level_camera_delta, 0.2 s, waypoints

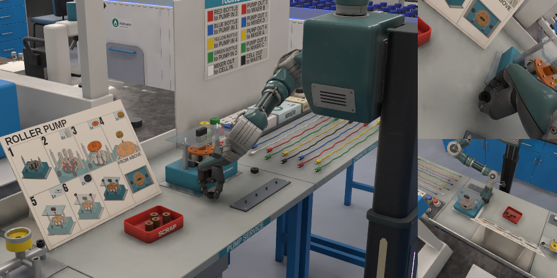R 4 742 1633, 1 100 0, -80 1 60, 10, tips 15 29 124, 15 65 125, 7 44 65, -10 41 57, -22 41 52. Base. Camera 768, 0 33 94, 100 0 0

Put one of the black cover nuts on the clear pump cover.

R499418500500500500490t501516495i502486496m500501498r500500500l500500500 B500500500
